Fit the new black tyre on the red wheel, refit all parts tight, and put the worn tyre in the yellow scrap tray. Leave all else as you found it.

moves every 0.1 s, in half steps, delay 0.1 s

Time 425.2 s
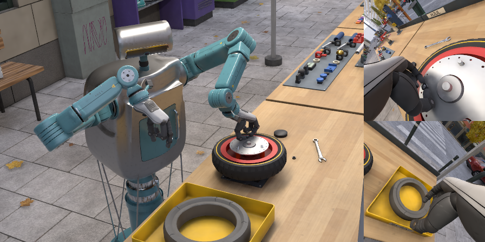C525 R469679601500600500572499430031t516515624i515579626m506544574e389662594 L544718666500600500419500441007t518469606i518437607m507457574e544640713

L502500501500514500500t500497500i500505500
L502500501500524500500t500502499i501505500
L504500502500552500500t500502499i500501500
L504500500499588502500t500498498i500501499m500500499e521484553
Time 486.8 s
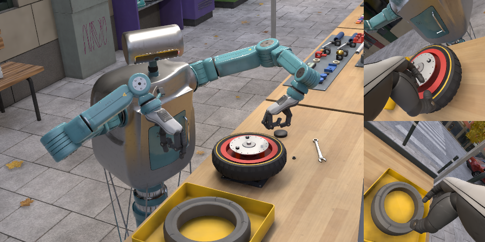C525 R480679582500600500572499430031t516515624i515579626m506544574e399661575 L574710664500600501593500536012t517472606i517434608m506457574e575660737

L561540529498426499500e495516575
L555558528500434500500e493518562
L546576523500446500500e494528547
L529592514500466500500e500536525
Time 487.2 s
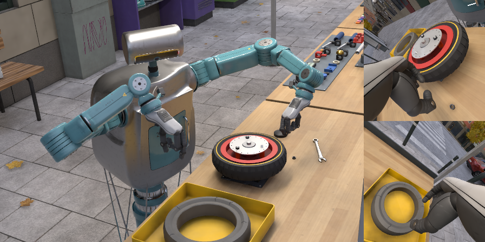C525 R479679582500600500572499430031t516515624i515579626m506544574e399661575 L587721671500600500564500577012t517472606i517434608m506457574e574665751

L511592506498486499500e504530502
L502572501e504522493
L500542500e502516496
L499522502500500500500e503508495
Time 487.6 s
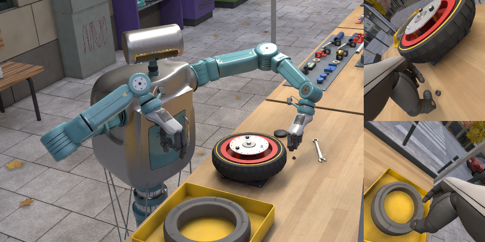C525 R480679582500600500572499431031t516515624i515579626m506544574e399661575 L589738672500600500555500584012t517472606i517434608m506457574e575670750

Le500502500
hold
hold
L500514500
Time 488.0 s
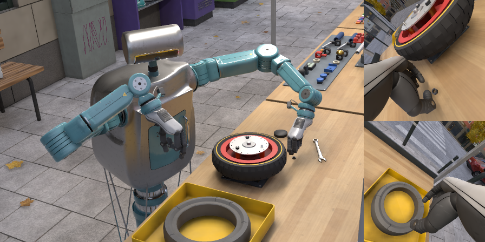C525 R479679582500600500572499431031t516515624i515579626m506544574e399661575 L589740672500600500555500584012t517472606i517434608m506457574e575671750

L501528503500502500500
L500530504501504498500
L499528502
L500526500500502500500
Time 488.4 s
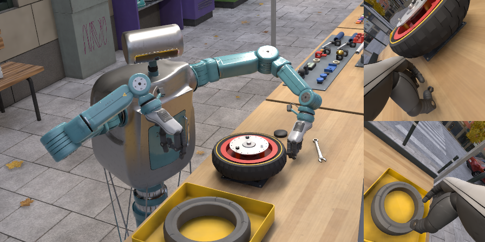C525 R480679582500600500572499430031t516515624i515579626m506544574e399661575 L589745672500600500556500583012t517472606i517434608m506457574e575673749

L500522500
L500512500
hold
hold
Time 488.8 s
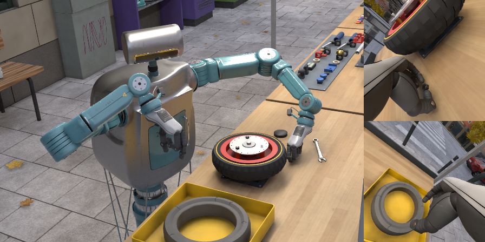C525 R480679582500600500572499430031t516515624i515579626m506544574e399661575 L589748672500600500557500582012t517472606i517434607m506457574e575675749

hold
Lt500495500i500504501
hold
Li500504501
Li500505500
Lt500499500
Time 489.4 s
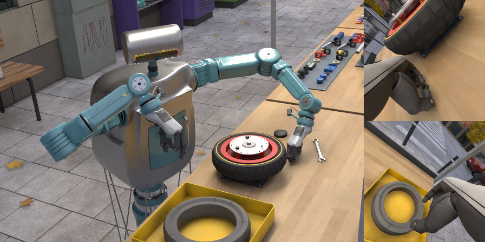C525 R479679582500600500572499430031t516515624i515579626m506544574e399661575 L589748672500600500557500582005t517468606i518438608m506457574e575675749

Lt500498500i500505500
Lt500497500i500504500
Lt500501500i500500501
Lt500499499i500501499m500500499
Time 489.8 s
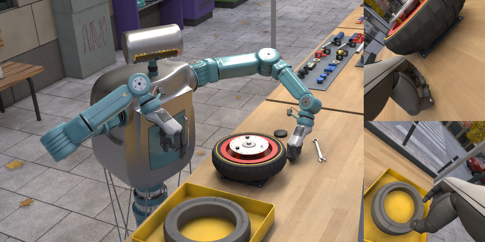C525 R479679582500600500572499430031t516515624i515579626m506544574e399661575 L589748672500600500557500582002t517466607i518441608m506457574e575675749

Lt501497498i501503498m500500497
Lt501497498
Lt501497499i501504499m500500497
Lm500500497
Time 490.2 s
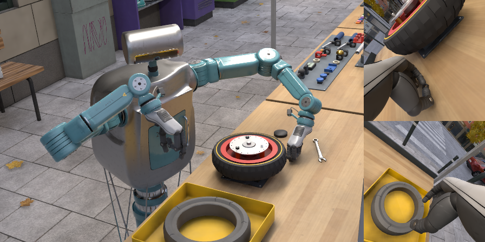C525 R480679582500600500572499430031t516515624i515579626m506544574e399661575 L589748672500600500557500582002t518466606i519441607m506457572e575675749

Lt500497499m500500497
Lm500500497
L499500502i500504499m500500497
L499492502
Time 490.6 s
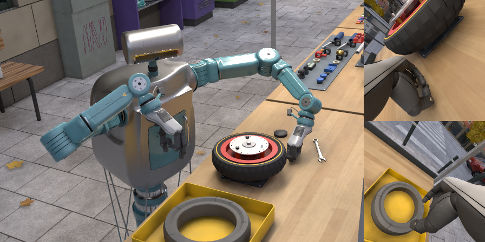C525 R480679582500600500572499430031t516515624i515579626m506544574e399661575 L589748672500600500557500583002t518466606i519442607m506457568e575675749

L499480502t500496499m500500497
L500468500
L500452500
L500428500i501505498m500499498e496470511
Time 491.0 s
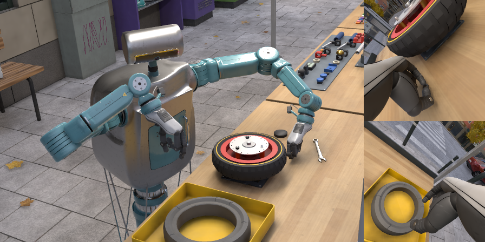C525 R480679582500600500572499430031t516515624i515579626m506544574e399661575 L589743672500600500557500582001t518466606i518442608m506457565e575672750

L500402500e493456512
L498384499
L496386495500488500500
L487402491502470501500
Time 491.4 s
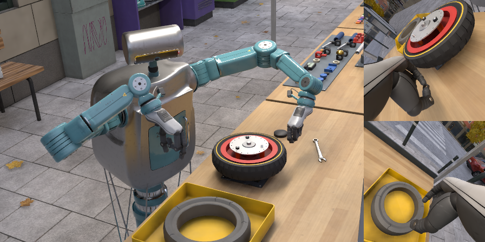C525 R480679582500600500572499430031t516515624i515579626m506544574e399661575 L589722672500600500556500583002t518466607i518442608m506456563e573664754

L478430486502450501500
L472462480500434500500e482476536
L469486478500426500500e482474533
L465496476499424502500e485470519
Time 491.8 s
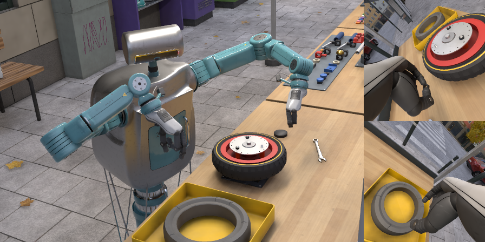C525 R480679582500600500572499430031t516515624i515579626m506544574e399661575 L584709669501600501519499598002t518466607i518442608m506456563e570658760

L466500474499424502500e492476507
L468500475497426501500e501488487
L470500476498426499500e506486473
L470500476500424500500e508476452
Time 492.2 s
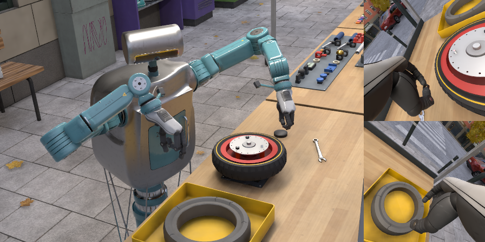C525 R479679582500600500572500430031t516515624i515579626m506544574e399661575 L577709664500600501466499594002t518466607i518442608m506456563e569654758

L468500475500422500500e505458432
L466500474497420501500e500448413
L466500474497420501500e494450399
L466500474500420500500e487452388
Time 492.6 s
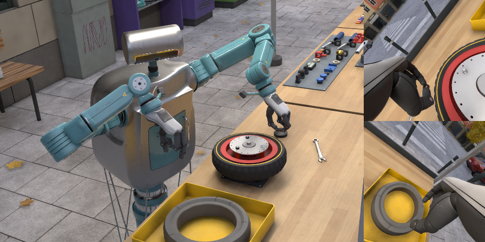C525 R480679582500600500572499430031t516515624i515579626m506544574e399661575 L570709659500600500420500561002t518466607i518442608m506456563e569644741

L468500475500420500500e478460383
L466500474500420500500e472468386
L465500476500420500500e467478390
L465500476500420500500e459480397
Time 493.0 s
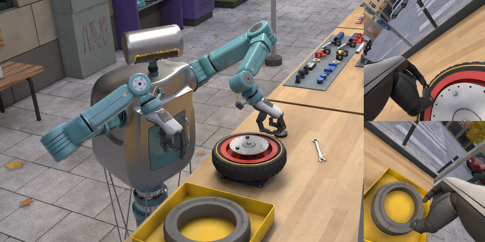C525 R480679582500600500572499430031t516515624i515579626m506544574e399661575 L563709654500600500400500506002t518466607i518442608m506456563e564637716

L468500475500422500500e456490405
L470500476500426500500e460500419
L474502481500438500500
L482506488498460499500
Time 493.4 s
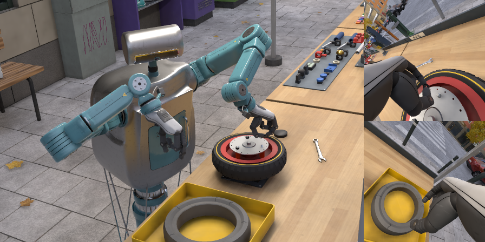C525 R480679582500600500572500430031t516515624i515579626m506544574e399661575 L556709649500600500412500452002t518466607i518442608m506456563e555637699

L490508492498480499500
L496506498500492500500
hold
hold
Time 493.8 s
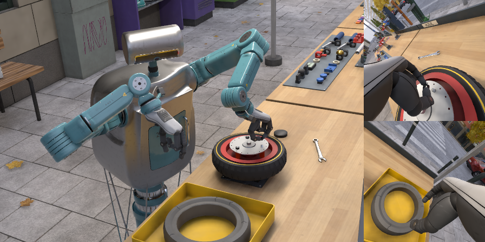C525 R480679582500600500572499430031t516515624i515579626m506544574e399661575 L554710648500600500420500440002t518466607i518442608m506456563e554638696

L502510501
L504518502
L504524502
L502522501
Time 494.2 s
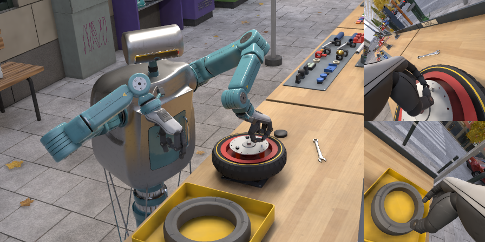C525 R480679582500600500572499430031t516515624i515579626m506544574e399661575 L554713648500600500420500440002t518466607i518442608m506456563e555639696

L501518498
L501512498
L500508500
L500506500
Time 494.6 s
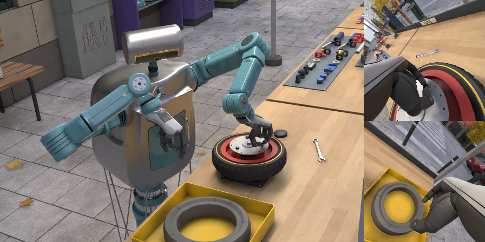C525 R480679582500600500572499430031t516515624i515579626m506544574e399661575 L555716648500600500420500440002t518466607i518442608m506456563e555641695

hold
hold
L502504501500502500500
L502506501500506500500
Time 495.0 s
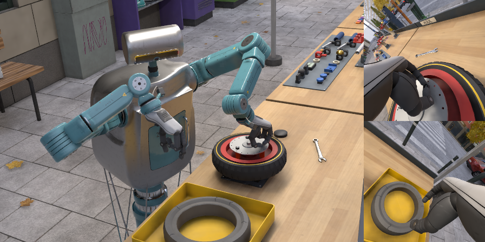C525 R479679582500600500572499430031t516515624i515579626m506544574e399661575 L554717648500600500420500440002t518466607i519443608m506456563e556641695

L503504499500520500500
L503504499500538500500
L504504500499570502500e514484540
L504502500499600502500
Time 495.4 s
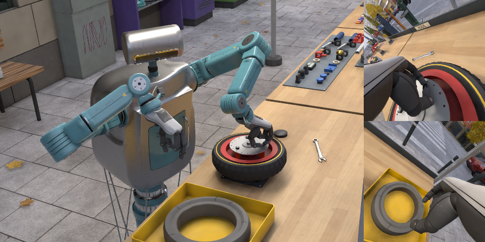C525 R479679582500600500572499430031t516515624i515579626m506544574e399661575 L555717648500600500409500458002t517467607i519443608m506456563e557639700

L504502500500614500500
L504502500500618500500e539504595
L503502499500618500500
L503502499500616500500e537526607
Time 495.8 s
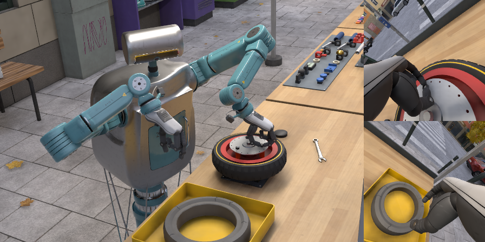C525 R479679582501600500572499431031t516515624i515579626m506544574e399661575 L555717647500600500408500538002t518467607i519443608m506456563e566640719

L503504499500612500500
L501504498500606500500
L501502498500596500500e512524561
L501502498500584500500
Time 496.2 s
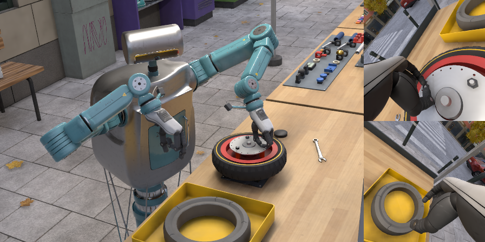C525 R480679582500600500572499430031t516515624i515579626m506544574e399661575 L555717647500600501462499593002t518466606i519443608m506456563e570646736

L501502498498576499500e517546528
L501502498497574501500e524572518
Re500500500 L501502498499576502500e525586505
L501502498500578500500e521586487
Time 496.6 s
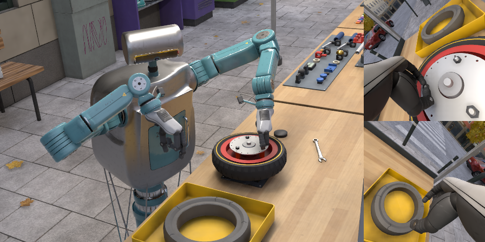C525 R480679583500600500572499430031t516515624i515579626m506544574e399661575 L555717646500600500518500598002t518466606i519442608m506456563e574658739

L500502500500586500500e517588466
L500504500500602500500
L500504500502614501500i501505497m500499500
L498504499502618501500
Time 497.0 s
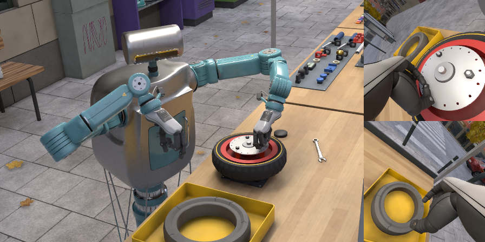C525 R479679582500600500572499430031t516515624i515579626m506544574e399661575 L555717646501600500576499566002t518465606i518442608m506456563e576672728

L497504501499618502500
L499504502500618500500e473496391
L499502502501618498500
L499502502501618498500e459480404
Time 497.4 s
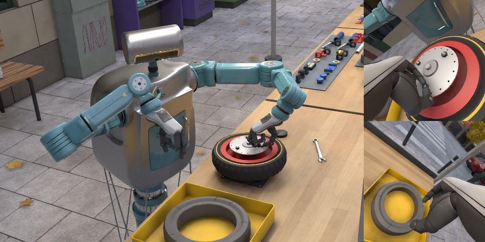C525 R480679582500600500572499430031t516515624i515579626m506544574e399661575 L554717646500600499599500485002t518465606i518441608m506455563e571673706

L499502502502618501500e454456418
L499502502501616498500e453432433
L501502503501590498500e464446457
L501500503501546498500
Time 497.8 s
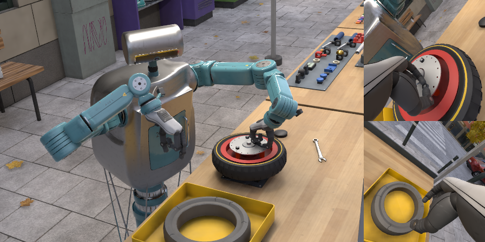C525 R479679582500600500572499430031t516515624i515579626m506544574e399661575 L554717646500600500555500417002t518465606i518442608m506455563e562662692

L502502501
L502502501500500500500
hold
Lt500498500i500503499
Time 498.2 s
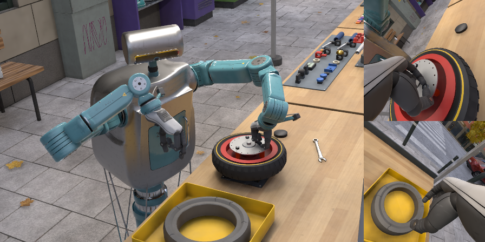C525 R479679582500600500572499430031t516515624i515579626m506544574e399661575 L554717647500600500545500411002t518466606i519442608m506455563e562662691

L503502499500496500500t500499500i500500501
L503502499500470500500t500501500i500499500
L501502498500424500500t500502500i500498500e521506532
L502502496499392502500t500503500i500498499
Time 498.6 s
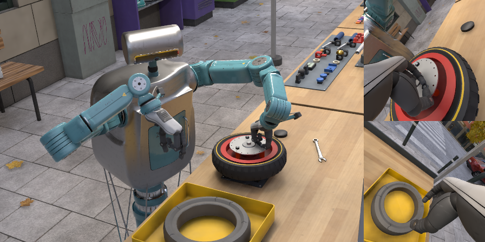C525 R479679582500600500572499430031t516515624i515579626m506544574e399661575 L554718647500600500566500425004t517467606i518440608m506455563e564663694

L504500497499380502500t500503500i500497500e540498577
L503500499500380500500i499497500
L503498499500380500500e535486602
L503498499497380501500i500498499m500500501
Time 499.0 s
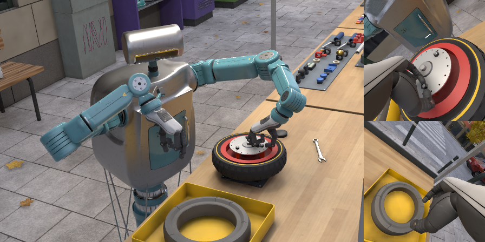C525 R480679582500600500572500431031t516515624i515579626m506544574e399661575 L555718646501600501600499504009t517470606i518437608m506455563e572661712

L503498499497380501500m500501505e516472607
L502498501499384502500i500499500m500500506
L502498501500390500500m500500506e490448579
L502498501498400499500m500500506
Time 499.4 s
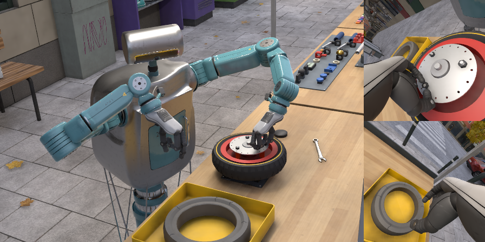C525 R480679583500600500572499430031t516515624i515579626m506544574e399661575 L556718646500600501563499578010t517470606i518435608m506455569e573654732

L500498500497424501500m500501505
L497498501497446501500m500500502e475440509
L499500502500454500500m500500501
L500500500500454500500m500500501
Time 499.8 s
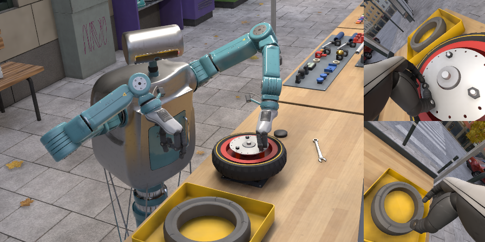C525 R480679582500600500572499431031t516515624i515579626m506544574e399661575 L556718647500600500521500598010t517470607i518435608m506456573e568640735

L502500501500454500500e460438478
L501500503500454500500e474462485
L499500502501452503500e490486492
L500498500499452502500e504506497
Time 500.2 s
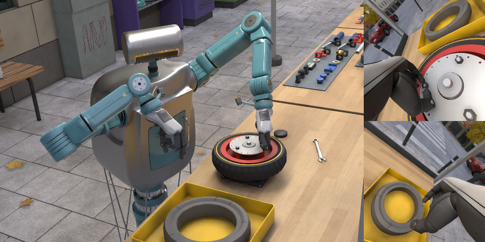C525 R480679582500600500572499431031t516515624i515579626m506544574e399661575 L556718647500600501487499599009t517470607i518435608m506456574e562631732

L501500498500452500500e516524500
L503500499498448499500e521532495
L499500502500424500500e526542478
L499500502500396500500e517536441
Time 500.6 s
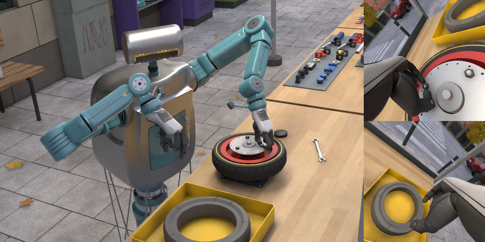C525 R480679583500600500572499430031t516515624i515579626m506544574e399661575 L556718647500600500447500585009t517470607i518435608m506456574e566638730

L499500502500382500500
L499500502501380498500e465484389
L496500503501380498500
L495500502501380498500e458498399
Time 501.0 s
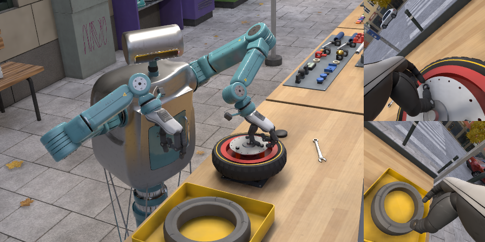C525 R479679582500600500572499430031t516515624i515579626m506544574e399661575 L555717648500600500401500514009t517470606i518435608m506456574e561638710

L497502501502378501500t501500500
L496500500500384500500e466518424
L496500500501424498500
hold
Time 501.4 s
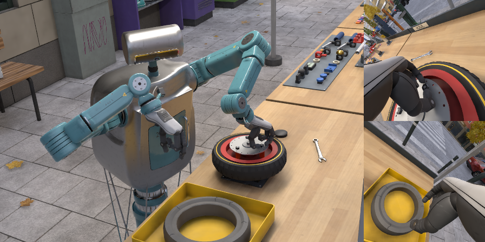C525 R480679582500600500572500430031t516515624i515579626m506544574e399661575 L554718647500600500419500442009t518470607i518435608m506456574e555640695

L502500501500496500500
hold
Lt500498500i500502500
L500500500500504500500t500495500i501505500
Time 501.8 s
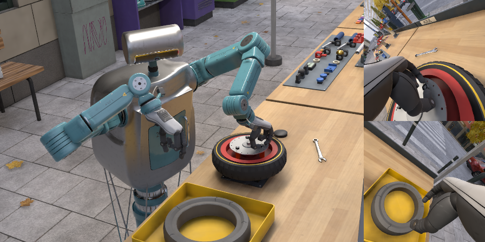C525 R480679582500600500572499430031t516515624i515579626m506544574e399661575 L555718648500600500420500440009t518470607i518436608m506456574e555641695

L500500500500508500500
L500500500500516500500t500501500i501505500
L502500501500530500500i500505500
L504500502500562500500i500500499
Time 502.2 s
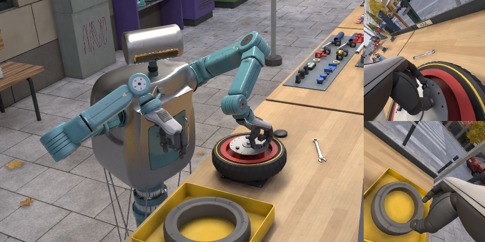C525 R480679582500600500572499430031t516515624i515579626m506544574e399661575 L555717648500600500413500451005t518469607i519441608m506456574e556640696

L504502500500596500500t500497498i500501498m500500499e523480561
L503500499500612500500i500502498m500500497
L503500499500616500500t500495498i500503499
L504500500499616502500m500500497e542514606
